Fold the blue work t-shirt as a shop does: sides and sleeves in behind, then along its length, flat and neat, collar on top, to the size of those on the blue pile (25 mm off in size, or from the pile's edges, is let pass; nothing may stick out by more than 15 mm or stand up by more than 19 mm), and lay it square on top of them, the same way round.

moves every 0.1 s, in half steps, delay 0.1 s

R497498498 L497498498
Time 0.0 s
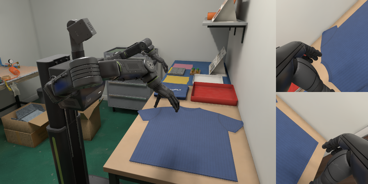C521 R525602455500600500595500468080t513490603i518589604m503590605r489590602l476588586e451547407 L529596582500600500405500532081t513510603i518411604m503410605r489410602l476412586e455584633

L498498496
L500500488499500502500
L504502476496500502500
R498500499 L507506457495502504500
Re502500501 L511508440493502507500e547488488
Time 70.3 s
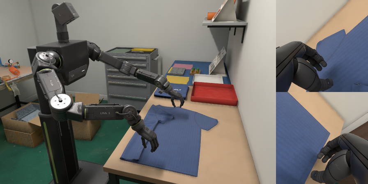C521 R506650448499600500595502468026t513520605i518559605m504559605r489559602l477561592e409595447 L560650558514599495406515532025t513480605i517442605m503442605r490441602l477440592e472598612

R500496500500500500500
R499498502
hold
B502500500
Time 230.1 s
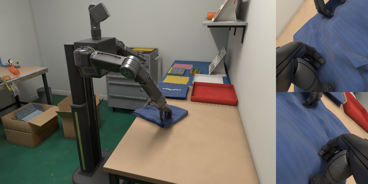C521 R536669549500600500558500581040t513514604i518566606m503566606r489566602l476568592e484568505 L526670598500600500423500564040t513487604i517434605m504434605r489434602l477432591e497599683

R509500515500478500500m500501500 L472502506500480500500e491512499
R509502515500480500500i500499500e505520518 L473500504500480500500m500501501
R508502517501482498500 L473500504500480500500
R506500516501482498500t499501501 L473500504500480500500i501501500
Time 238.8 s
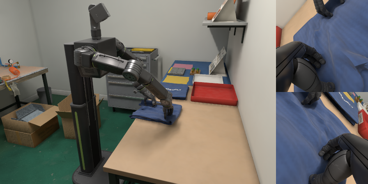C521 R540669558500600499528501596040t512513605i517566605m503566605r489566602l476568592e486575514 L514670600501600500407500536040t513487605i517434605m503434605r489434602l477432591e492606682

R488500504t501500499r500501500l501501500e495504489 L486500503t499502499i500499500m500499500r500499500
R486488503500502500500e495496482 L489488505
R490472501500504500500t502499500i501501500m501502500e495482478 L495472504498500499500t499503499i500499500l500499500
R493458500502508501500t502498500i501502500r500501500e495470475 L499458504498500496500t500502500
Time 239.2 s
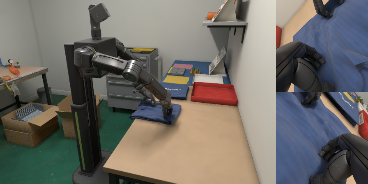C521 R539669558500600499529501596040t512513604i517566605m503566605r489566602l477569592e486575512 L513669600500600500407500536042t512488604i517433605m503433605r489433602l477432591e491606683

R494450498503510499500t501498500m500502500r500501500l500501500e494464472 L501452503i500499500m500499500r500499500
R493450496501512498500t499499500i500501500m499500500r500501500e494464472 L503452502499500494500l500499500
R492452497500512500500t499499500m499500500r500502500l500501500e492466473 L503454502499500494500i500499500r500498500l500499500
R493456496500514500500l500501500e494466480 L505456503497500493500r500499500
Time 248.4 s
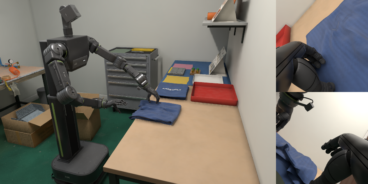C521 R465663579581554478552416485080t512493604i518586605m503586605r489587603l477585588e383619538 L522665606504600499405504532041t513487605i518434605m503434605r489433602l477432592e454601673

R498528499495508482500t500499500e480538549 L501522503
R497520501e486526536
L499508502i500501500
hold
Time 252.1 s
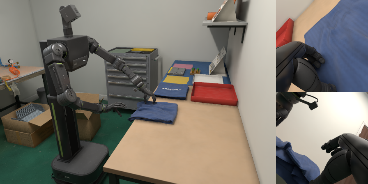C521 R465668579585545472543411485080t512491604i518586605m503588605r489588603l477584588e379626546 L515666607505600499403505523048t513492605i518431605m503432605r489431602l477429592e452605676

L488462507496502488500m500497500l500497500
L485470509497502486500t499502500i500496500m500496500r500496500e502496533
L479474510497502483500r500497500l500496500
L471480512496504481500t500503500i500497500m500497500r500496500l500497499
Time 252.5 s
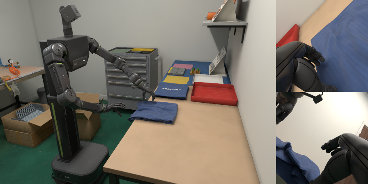C521 R465668579585545472543411485080t512491604i518586605m503588605r489588603l477584588e379626546 L513660608512599497404512524055t513494605i518427605m503427605r489427602l477426592e453604682

L463482516494504477500l500497499
L454484520493504474500t500503500i500496500m500497500r500496500l500497499
L447484523493504471500i500497500
L441486524491504470500t500504500i500496500m500496500r500497500l500498499
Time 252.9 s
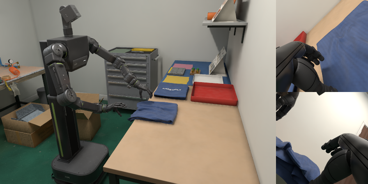C521 R465668579585545472543411485080t512491604i518586605m503588605r489588603l477584588e379626546 L508657610525597494407526525061t513497605i518424605m503424605r489423602l477422590e451606689

L439490524490504467500i500498500l500498499
L440492523490502467500t500504500i500497500m500496500r500497500l500497499e467522543
L441494521490502467500l500498500
L446496520489502469500t500502500i500497500m500497500r500497500l500498499
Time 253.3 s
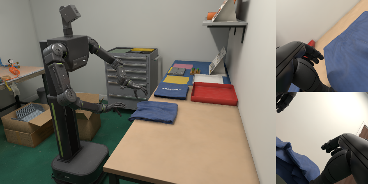C521 R465668579585545472543411485080t512491604i518586605m503588605r489588603l477584588e379626546 L499655614542590489413543525069t513502605i518420606m503420605r489420602l477419589e446610697

L450500518491504470500t500502500i500497500m500497500r500497500l500498499
L456504516491504470500
L461506515493502471500t500502500i500498500m500498500r501497500l500498499
L464510515492502473500
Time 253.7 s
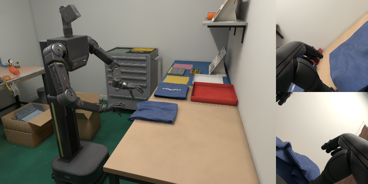C521 R465668579585545472543411485080t512491604i518586605m503588605r489588603l477584588e379626546 L492654617556581483423559524075t512504605i518417605m503417605r489417602l477417588e440613703

L465514513492502473500t500502500i500498500m500498500r500498500l500498499
L466520511492502473500e460530507
L468524512492502473500t500502500i500499500m500498500r500498500e453536503
L471528512492502473500e452536500
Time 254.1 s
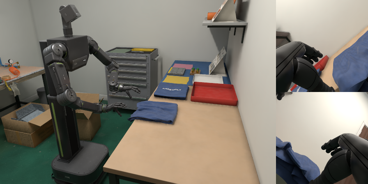C521 R465668579585545472543411485080t512491604i518586605m503588605r489588603l477584588e379626546 L487656619568571479433571521079t512506605i518414605m503415605r489415602l477415587e435617705

L471532512492502473500t500502500i500499500m500498500r500498500l500499500e456534495
L472536510492502473500e454534489
L475538510492502473500t500501500r500499500e452534483
L476542508490502475500e450534477
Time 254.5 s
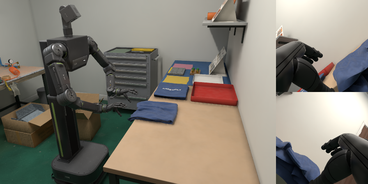C521 R465668579585545472543411485080t512491604i518586605m503588605r489588603l477584588e379626546 L483661621577558475445581518081t512508604i518414605m503413606r489412602l477415587e427623704

L476544508492500476500t500501500e452534471
L481536507493500481500e464526474
L488522504496500488500
hold
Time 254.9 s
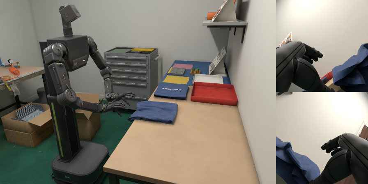C521 R465668579585545472543411485080t512491604i518586605m503588605r489588603l477584588e379626546 L480668622584547472456589515081t512509604i518414605m503413606r490412602l477415587e420628700

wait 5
L499498502
hold
hold
L500498500
hold
hold
hold
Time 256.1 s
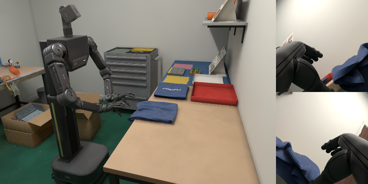C521 R465668579585545472543411485080t512491604i518586605m503588605r489588603l477584588e379626546 L480668622585545472457589514081t512509604i518414605m503413606r490412602l477415587e419629700

L497498501
Re499506497 Le499506504
Re498510492 Le502510508
Re499516487 Le503518514
R500496500e498520482 Le503522517
Re497526479 L500496500e504528519
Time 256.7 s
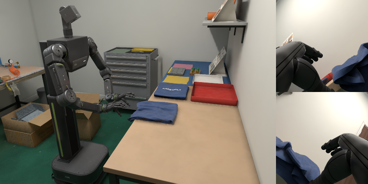C521 R465668579585546472543411485080t512491604i518586605m503588605r489588603l477584588e379627545 L479668622585545472457589514081t512509604i518414605m503413606r490412602l477415587e419630701

Re497530479 Le506532520
Re497534476 Le505536522
Re497536476 Le507540522
Re497538476 Le507542522
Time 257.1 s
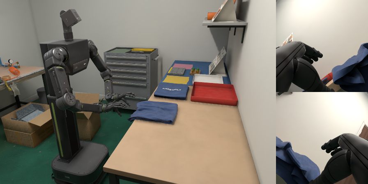C521 R465668579584546472543411485080t512491604i518586605m503588605r489588603l477584588e378632542 L480668622585546472457589514081t512509604i518414605m503413606r490412602l477415587e419635704

R498498499e498540477 Le506542520
Re498540477 Le507542519
Re500540478 Le507544519
Re500542481 Le508544517
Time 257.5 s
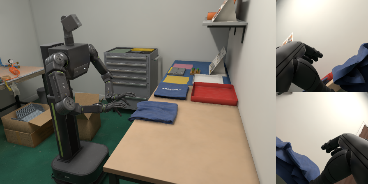C521 R465668579584546472543411485080t512491604i518586605m503588605r489588603l477584588e377638538 L480668622585546472457589514081t512509604i518414605m503413606r490412602l477415587e420642707

Re500542481 L497500501e507544514
Re501538484 Le508542513
Re502534487 Le507538512
Re502530489 Le506532509
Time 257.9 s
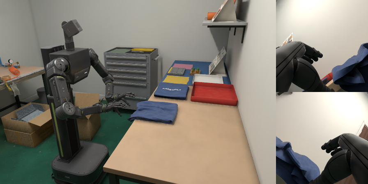C521 R465668579584546472543411485080t512491604i518586605m503588605r489588603l477584588e377645535 L480668622585545472457589514081t512509604i518414605m503413606r490412602l477415587e422649710

R497500501e503524492 Le504526505
Re502518494 L498500499
hold
hold
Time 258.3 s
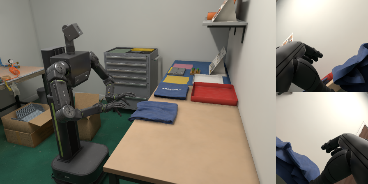C521 R465668579585546472543411485080t512491604i518586605m503588605r489588603l477584588e377649533 L480668622585545472457589514081t512509604i518414605m503413606r490412602l477415587e422654711

R500500500
hold
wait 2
R493510493497500493500t500499500i500502499m500501500r500501500l500503498e488512504 L497512501497500493500t500501500i500498499m500499500r500499500l500498499
R490520486494500487500i500503499l500504498e475518510 L495524497494500487500i500497499m500498500l499497499e484518487
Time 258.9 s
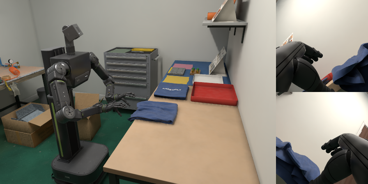C521 R465668579585545472543411485080t512491604i518586605m503588605r489588603l477584588e377650533 L480668622585545472457589514081t512509604i518414605m503413606r490412602l477415587e422655711

R488528478493502481500m500501500e471522512 L496534495493500481500r500499500e478524479
R492528476492500480500t500499500m500501500r500501500e476518515 L496534492494500480500t500501500r500499500e476524475
R495526478493500481500e483516515 L500530493495500482500l500498499e480520472
R500524481494500484500e488514514 L503528492494500484500e484518473
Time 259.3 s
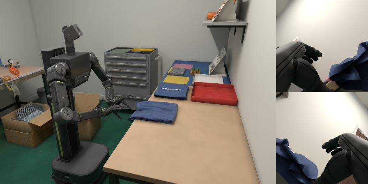C521 R464672575589536470534407489080t512490603i518589604m503589605r489590602l477588586e374652534 L479673621589535471466594511081t512510603i518411604m503411606r489410602l476414587e420658709

R505520484495500485500e495514516 L507522493494502487500e489516473
R509514487496500488500e496512517 L512516493496502488500e492514476
R515510488497500491500e501512517 L517510492498500489500
R522504488498500492500e505510518 L524506492498500492500
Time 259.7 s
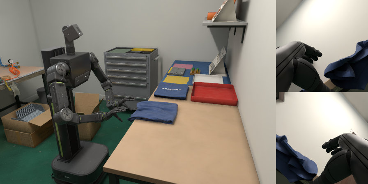C521 R465675572591528470526404492080t512490603i518589604m503589605r489590602l477588586e372655537 L481676619591528469474596509081t512510603i518411604m503411606r489410602l476412586e418660704

R531504489497500493500e507512522 L531504489497500493500
R537502488497500493500e507514526 L537502488499500494500
R539502488e507516529 L540502486499500494500
R542502487498500496500e507516529 L540500486
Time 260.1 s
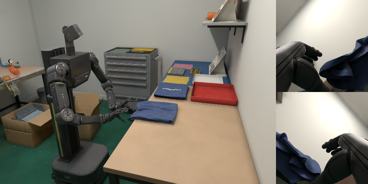C521 R471676570592523469522403493080t512490603i518589604m503589605r489590602l477588586e373657540 L486677618592523469478597508081t512510603i518411604m503411606r489410602l476412586e419661700

R539500488499500497500e510514525 L539500488
R537500488e515508522 L537500488
R534498489 L534498489
R531498489 L533498490
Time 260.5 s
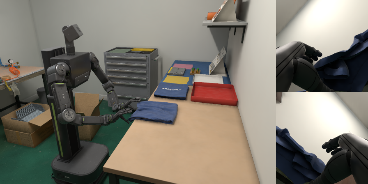C521 R477676568593522469521402493080t512490603i518589604m503589605r489590602l477588586e374659544 L493677615592522469479598507081t512510603i518411604m503411606r489410602l476412586e423661696

R529498488 L531498489
R528496490 L528496490
R527496492 L528496490
R524496492 L524496492
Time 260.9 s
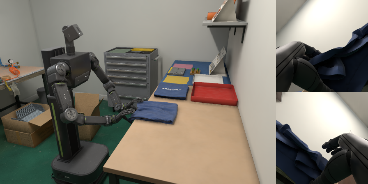C521 R483676566593522469521402493080t512490603i518589604m503589605r489590602l477588586e378658546 L498677613592522469479597507081t512510603i518411604m503411606r489410602l476412586e425660693

R518496495 L518496495
hold
hold
hold
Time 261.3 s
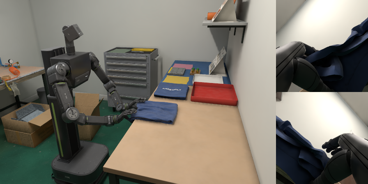C521 R486675565593522469521402493080t512490603i518589604m503589605r489590602l477588586e380658546 L501677613592522469479597507081t512511603i518411604m503411606r489410602l476412586e427659691

hold
Rt500504501i500499500r500495500l500497502 Lt500497501i500501500r500505500l500503502
Rt500509502i500496501m500498500r500494500l500496502 L497498501t500491502i500504501m500501500r500506500l500504502
Rt500504501i500496501m500495500r500496500l500497502 L497496501t500496501m500504500r500504500l500503502
R497498501t501505501m500498500r500497500l500498501 L497494501t500496500i500503500r500503500l500503501
Rt501497500i500503499m500499500r500499500l500501500 Li500500499m500504500l500501501
